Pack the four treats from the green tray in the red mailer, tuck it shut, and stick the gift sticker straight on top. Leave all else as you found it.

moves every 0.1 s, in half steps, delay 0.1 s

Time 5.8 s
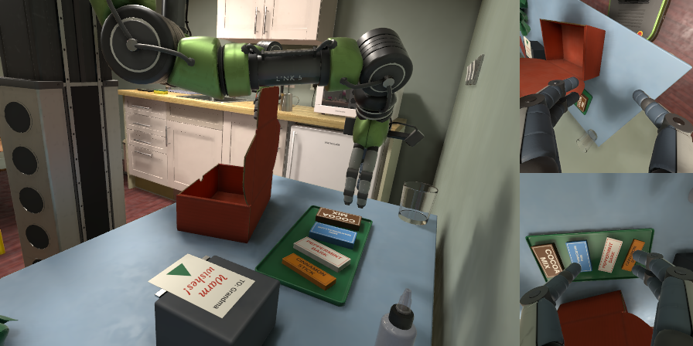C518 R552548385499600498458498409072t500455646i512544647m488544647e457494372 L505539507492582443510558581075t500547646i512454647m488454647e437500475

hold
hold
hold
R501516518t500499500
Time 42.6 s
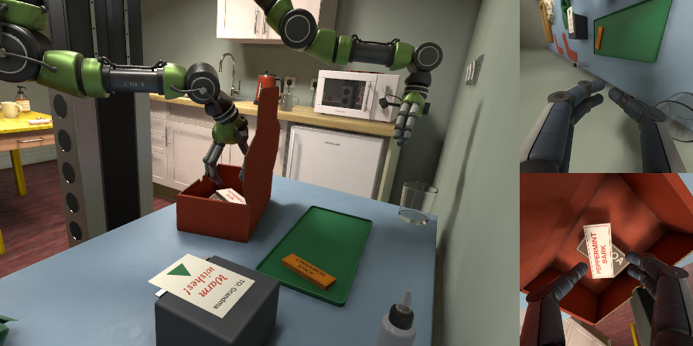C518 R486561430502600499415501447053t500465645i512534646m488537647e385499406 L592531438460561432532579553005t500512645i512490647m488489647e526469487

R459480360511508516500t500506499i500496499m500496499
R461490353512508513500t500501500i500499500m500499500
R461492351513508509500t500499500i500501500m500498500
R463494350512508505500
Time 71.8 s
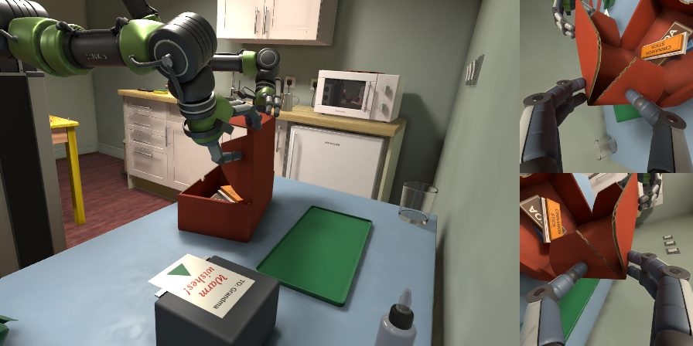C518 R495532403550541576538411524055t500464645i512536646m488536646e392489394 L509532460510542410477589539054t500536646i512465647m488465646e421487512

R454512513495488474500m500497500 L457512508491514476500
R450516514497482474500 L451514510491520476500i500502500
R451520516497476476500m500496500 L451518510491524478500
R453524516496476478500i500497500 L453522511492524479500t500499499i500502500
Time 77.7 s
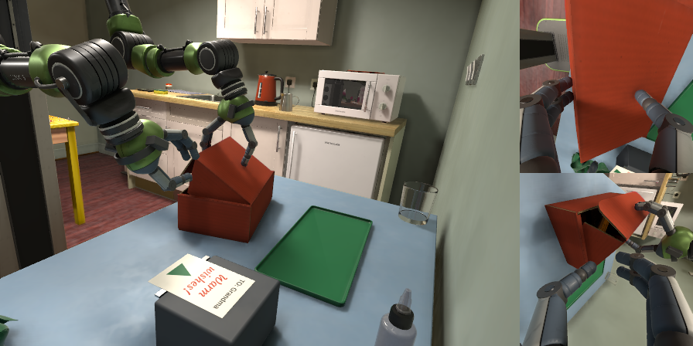C518 R468545392552547571503416554026t500478645i512521646m488521646e365499401 L484551439484599504596517477085t500550646i512447646m488447647e406491492

R495538433512580492500t500512496i500490498m500490498 L504506501498500494500i500507500m500505500
R497540432512580492500t500497503i500501502m500501502 L504504501t500498500
R497538432514580492500t500505499i500495499m500496499 L504504501t500496499i500507500m500506500
R494538431516578491500t500494503i500504502m500503502 L501504502t500495499i500508500m500507500
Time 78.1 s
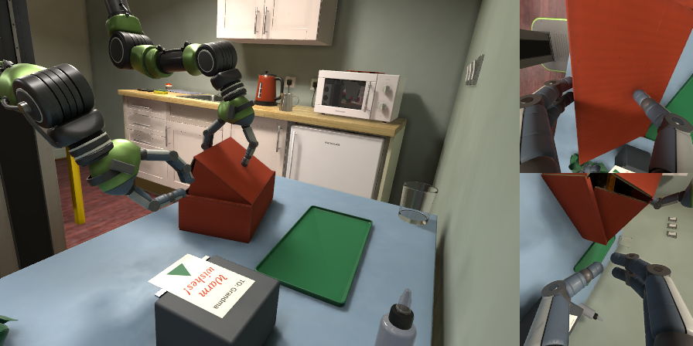C518 R469552380580540544522411541012t500485644i512515646m488515646e355500405 L484551439486599503596514476081t500547646i512450646m488449646e405492493

R494538431516578491500t500496501i500503501 L496508501498500492500t500494499i500509500m500508500
R494540429517578493500m500503501 L492514502496500487500t500492500i500511501m500509501
R496538428516578491500i500502500 L488518503495500483500t500491499i500511500m500510500
R496538428516578491500 L487520506494500481500t500490500i500512500m500510500
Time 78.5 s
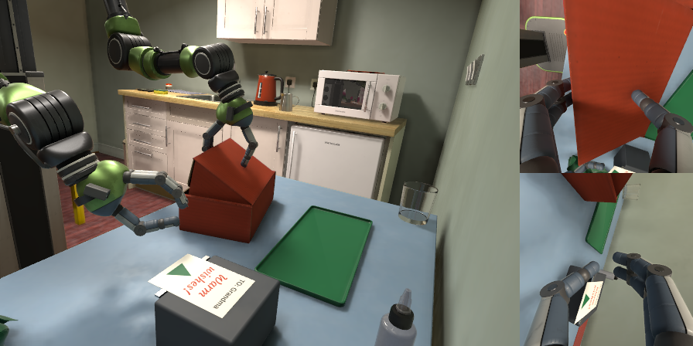C518 R469558367594534508532407520019t500481645i512517647m488517647e350501408 L484552439491600502597509476073t500544645i512454646m488453647e404492494

R494538429518578489500 L487522506494498481500t500490500i500511500m500510500
R493538431518576489500 L487522504494500481500t500493500i500508500m500506500
R491534440515566487500 L487524504497500482500t500495500i500505500m500504500
R490528453511554488500 L487524504497500482500t500497500i500503500m500502500
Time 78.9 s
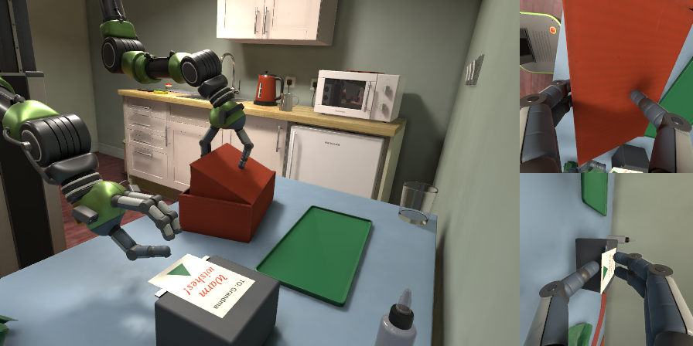C518 R468565354591529471530405497020t500481645i512518647m488518647e351501408 L483555439502600499597498476068t500543645i512458646m488458647e398495497

R492516471508536491500 Lt500498500m500501500
R494508487 Lt500498500i500502500
L497506503t500498500m500501500
Lt500498500i500502500m500501500
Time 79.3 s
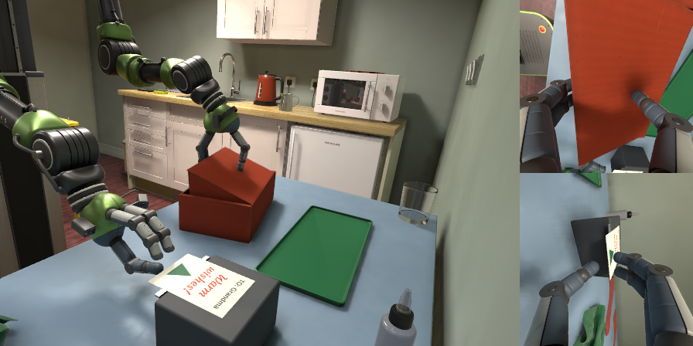C518 R467567349585527455524404487020t500481645i512518647m488518647e353501407 L482558439509600498597491476071t500544645i512457647m488456647e393497500

Lt500498500m500501500
hold
Lt500498500
Lm500502500
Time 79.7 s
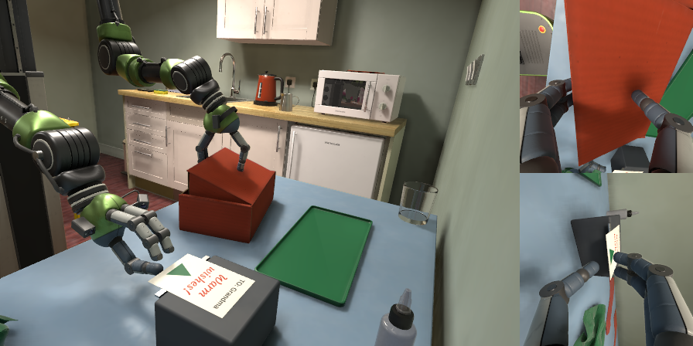C518 R467568349585527454524404487020t500481645i512518647m488518647e353501407 L482558440509600498597491476072t500545645i512455647m488455647e393497500

Lt500499500
L497504503499500498500i500502500m500501500
L494504502499500496500t500501500i500501500m500499500
L492506502t500506500i500495500m500495500
R500498500 L492506502t500503501i500499500m500499500
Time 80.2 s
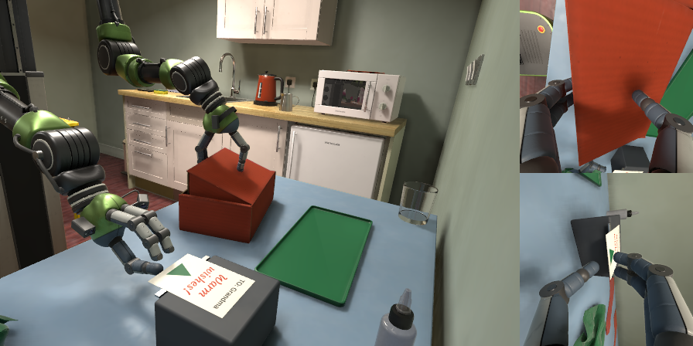C518 R467568349585527454524404487020t500481645i512518647m488518647e353501407 L482558440510599498597490476074t500546645i512454646m488454647e393497500

R507500496 L493506504499498502500t500508501i500494500m500494500
R518500489501500502500 L491506505500498506500t500508500m500496500
R523502487 L491508505503500510500t500508500i500496500
R525502486 L495512504504500515500t500507500
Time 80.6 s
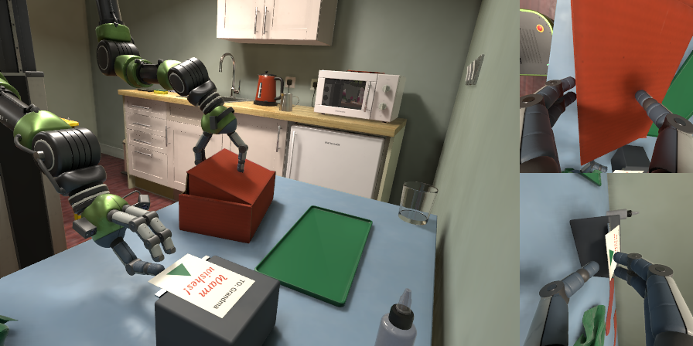C518 R468568348585527454524404487020t500481645i512518647m488518647e355501406 L481559440510599497597489477085t500551646i512449647m488449647e392497501

R521500488 L499514502506500519500t500505500
R521498488t500502500i500498500m500498500 L501512502507500523500
R514498492t500505500i500495500m500495500 L501512502507500523500
L501510502507500523500t500502500
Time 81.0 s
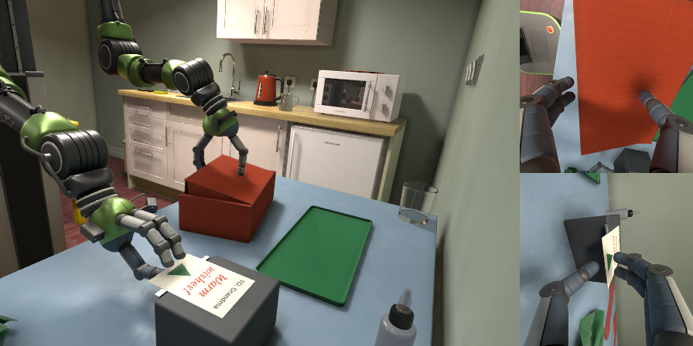C518 R472568345584528454525404487020t500481645i512518647m488518647e359500404 L480560440502600500597498477091t500556646i512448647m488448647e395496499

Rt500505500i500495500m500495500 L499508502503500518500t500501500
R499496502t500505500i500495500m500495500 Lt500500499
Rt500505500i500495500m500495500 L499490502501500504500t500499500
R499496502t500505500i500495500m500495500 L501472502500500500500
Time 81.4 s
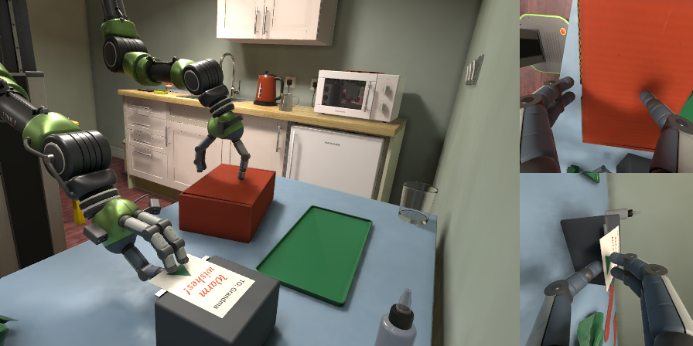C518 R474568345584528454525404487008t500487645i512512647m488512647e360500403 L480561440492600502597508477092t500557645i512448647m488448647e399495496

Rt500505500i500495500m500495500 L510464497497500488500t500498500
Rt500505500i500495500m500495500 L519468493493500477500t500498500
Rt500502499i500498499m500498499 L524482489493500469500t500498500
R498496501t500505497i500496497m500496497 L524492489492500467500
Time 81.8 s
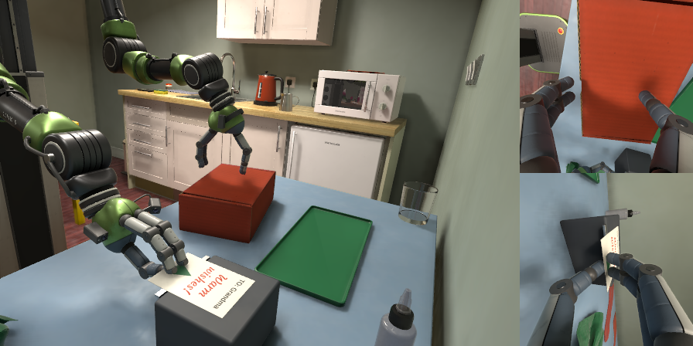C518 R474568345584528454525404487000t500491646i512508647m488508647e360500404 L482557439497600501597503477090t500555645i512448647m488448647e398495497

R500488500t500508495i500494496m500494496 L520504490492500473500
R499478502i500494497m500494497 L513518494495500483500
R495464504t500507497 L506528498497500490500
R492452507m500494498 L501532502
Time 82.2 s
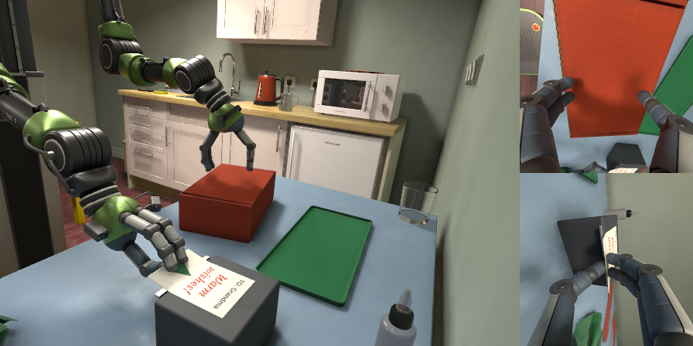C518 R474566345584528454525404487000t500493644i512507646m488507646e360500404 L486557438513599497596487477089t500554645i512448647m488448647e395496498

R490440507 L497524503
R492428507t500505498i500494498m500494498 L497512503t500497500i500503500m500502500
R493422510501500502500 L499486504t500489500i500511500m500510500
R494418516501498502500 L501460510t500488500i500512500m500512500
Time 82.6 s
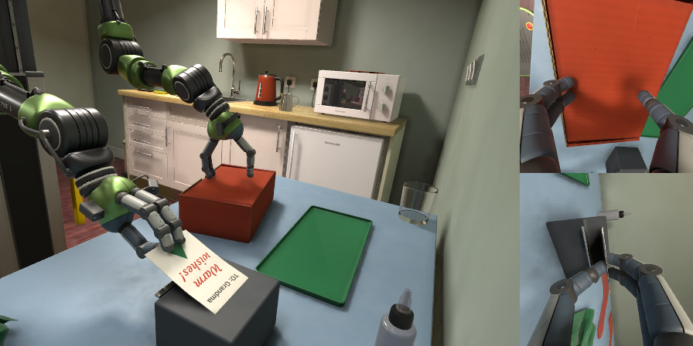C518 R473558345584528454525404486000t500494644i512507646m488507646e356500406 L486561437514599497596485477088t500554645i512448647m488448647e395496498

R498432544501496502500 L508446535t500488500i500512500m500512500
R506454577501494502500 L515448564t500488500i500512500m500512500
R510476607501492502500 L522460581499488502500t500488500i500512500m500512500
R514488621500490500500 L527470578497474505500t500488500i500512500m500512500
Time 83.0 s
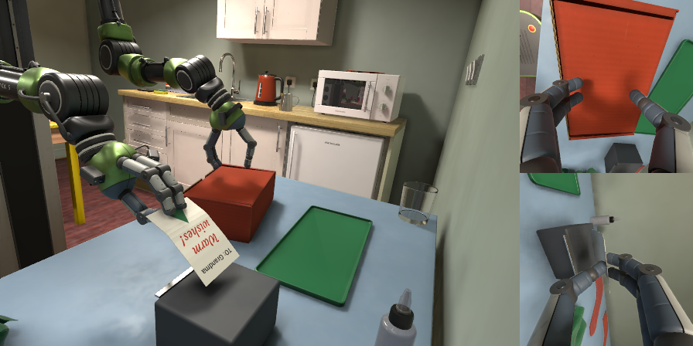C518 R473546351585530456527405486000t500493644i512507646m488507646e351501408 L487555442515599497596485477061t500540645i512461647m488461647e394497501

R515494625500490500500 L528480552495456510500t500488500i500512500m500512500
R517496624500488500500 L527490528494442514500t500488500i500512500m500512500
R519496624500488500500 L525494507494430514500t500488500i500512500m500512500
R517496624500488500500 L525496499494426514500t500488500i500512500m500512500
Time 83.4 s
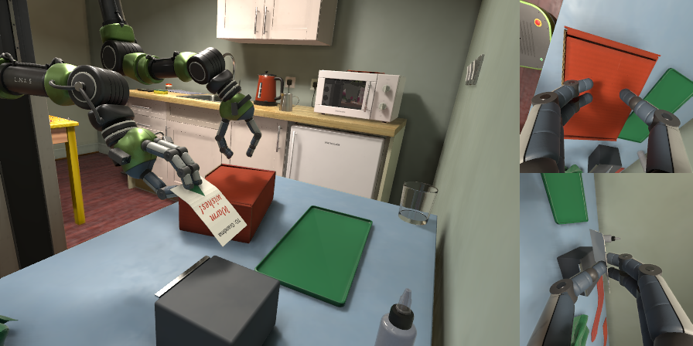C518 R475545372587530460528405488000t500493644i512507646m488507646e348501409 L491551452510599496599489497033t500526646i512475647m488475647e396497502

R515496625501490502500 L522496498496424514500t500496500i500502500m500502500
R513496625501490502500 L520496498495422512500t500495499i500504499m500504499
R513494625500488500500 L520494498495422512500t500495500i500505500m500506500
R513496625500488500500 L520496498495422512500t500497499i500503499m500504499
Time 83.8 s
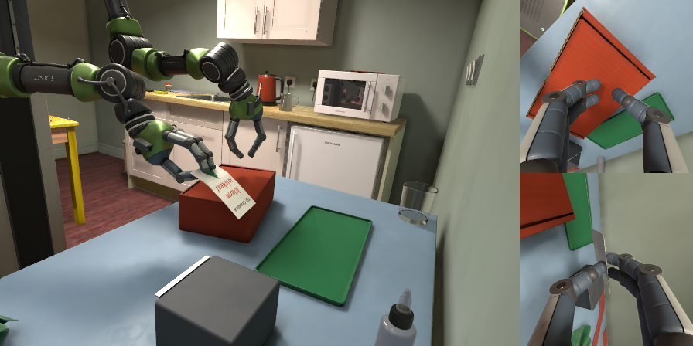C518 R478544392589531465529405489000t500493644i512507646m488507646e347501409 L495551452504600496592498539016t500516645i512483647m488483647e405493495

R513496625500488500500 L521496500495422512500t500499500i500501500m500501500
R515498625500488500500 L521496500495424512500t500499500i500501500m500501500
R512498626500488500500 L518494499496424509500t500496499i500503499m500503499
R509498624502488499500 L518494499496426509500t500501500i500500501m500500501
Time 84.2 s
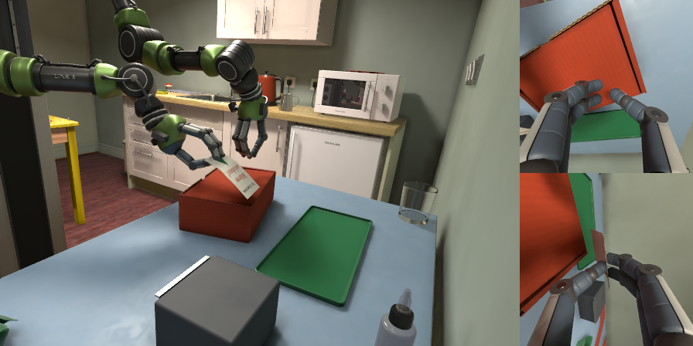C518 R480544413590531471530405491000t500493644i512507646m488507646e351501409 L499551451500600493566505575009t500513645i512487646m488487646e415486489

R506498615502490499500 L515494500496432509500t500498499i500502499m500502499
R503498597500492500500 L511494501498444507500t500501501i500500501m500500501
R501498566500494500500 L507496502499462504500t500499500i500501500m500501500
R498498536 Lt500497499i500503499m500503499
